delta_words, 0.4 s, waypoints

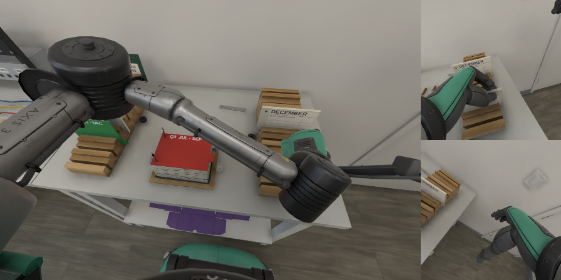R 447 206 201, -1 100 1, 13 -1 99, 96, tips 15 -12 123, 21 106 124, 4 106 125, -13 107 122, -28 104 102. L 233 348 198, 50 86 10, -6 15 -99, 2, tips 15 -39 125, 24 -56 126, 6 -56 125, -10 -41 57, -21 -41 52. Base. Head 8 45. Camera 464, -2 80 60, 100 2 0

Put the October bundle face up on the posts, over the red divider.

R right 0t500500500 L left 1 up 54 away 1 tipnear 5 tipleft 1 close 2t502486495i498509497m500505498r499499499l500500500 B500500500 E500500
